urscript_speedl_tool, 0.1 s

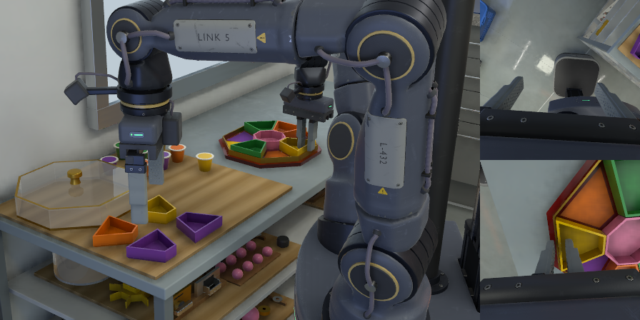R 169 669 1677, 0 100 0, -82 0 57, 16. L -116 440 916, 0 100 0, 7 0 100, 110. Base. Camera 705, 1 39 92, 100 -2 0

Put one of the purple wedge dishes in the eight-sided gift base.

speedl(in_tool([0.004, -0.009, -0.069, 0.00, 0.00, 0.00]), a=5) # right
rq_move(218) # right
speedl(in_tool([0.000, 0.000, 0.000, 0.00, 0.00, 0.00]), a=5) # left
rq_move(0) # left
set_base([0.000, 0.000, 0.00])
